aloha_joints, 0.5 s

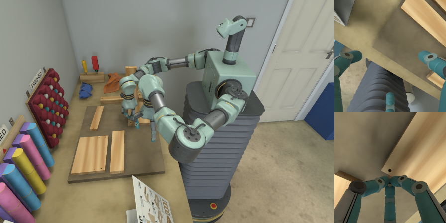R joints 74 16 -81 82 -143 112 20, 534 -48 96, -1 0 -100, -99 -13 1, 2, tips 0 -10 146, 8 4 146, -8 4 146. L joints 97 54 -82 124 -121 122 12, 400 244 273, 0 0 -100, 96 -29 0, 108, tips 0 62 146, 54 -31 146, -54 -31 147. Torso joints 426. Base. Camera 381 887 900, -6 -78 -63, -100 3 6
[1.691, 0.937, -1.434, 2.164, -2.118, 2.130, 0.212, 0.76, 0.000, 0.062, 0.146, 0.054, -0.031, 0.146, -0.054, -0.031, 0.147, 1.284, 0.281, -1.416, 1.438, -2.488, 1.958, 0.357, 0.02, 0.000, -0.010, 0.146, 0.008, 0.004, 0.146, -0.008, 0.004, 0.146, 0.426, 0.000, 0.000, 0.000]

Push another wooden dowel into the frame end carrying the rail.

[1.691, 0.938, -1.434, 2.163, -2.118, 2.129, 0.211, 0.76, 0.000, 0.063, 0.147, 0.054, -0.032, 0.147, -0.053, -0.031, 0.147, 1.267, 0.281, -1.417, 1.434, -2.497, 1.939, 0.361, 0.00, 0.000, 0.001, 0.140, -0.007, -0.004, 0.137, 0.007, -0.004, 0.137, 0.427, 0.000, 0.000, 0.000]
